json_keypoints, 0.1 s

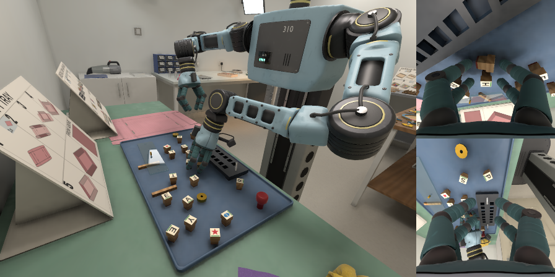R 334 -180 152, 0 34 -94, -100 0 0, 30, tips 19 -23 131, 19 23 131, -19 23 131, -19 -23 131. L 422 13 28, 30 -18 -94, 50 86 0, 41, tips 18 29 131, 19 -29 131, -19 -28 131, -19 29 131. Base. Camera 671 471 374, -49 -75 -44, -85 52 6
{"right": {"points": [334.0, -221.3, 264.6, 358.3, -180.2, 151.8, 308.8, -180.2, 152.0], "thumb": [18.6, -22.9, 131.3], "index": [18.6, 22.8, 130.9], "middle": [-18.6, 23.4, 131.4], "ring": [-18.6, -22.8, 130.9]}, "left": {"points": [386.0, 34.2, 140.6, 437.2, 39.7, 27.9, 406.2, -13.4, 28.0], "thumb": [18.5, 28.9, 131.1], "index": [18.6, -28.8, 130.7], "middle": [-18.6, -28.3, 130.8], "ring": [-18.6, 28.7, 130.9]}, "base": [0.0, 0.0, 0.000]}

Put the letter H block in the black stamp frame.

{"right": {"points": [333.9, -221.2, 264.7, 358.4, -180.1, 151.8, 308.6, -180.1, 152.0], "thumb": [18.6, -23.1, 131.3], "index": [18.6, 23.5, 131.4], "middle": [-18.6, 23.3, 131.4], "ring": [-18.6, -22.6, 130.9]}, "left": {"points": [386.0, 34.2, 140.7, 432.0, 30.7, 28.0, 411.4, -4.5, 28.1], "thumb": [18.5, 18.0, 131.1], "index": [18.6, -19.0, 130.7], "middle": [-18.6, -18.5, 130.8], "ring": [-18.6, 18.4, 130.9]}, "base": [-0.1, -0.1, 0.000]}
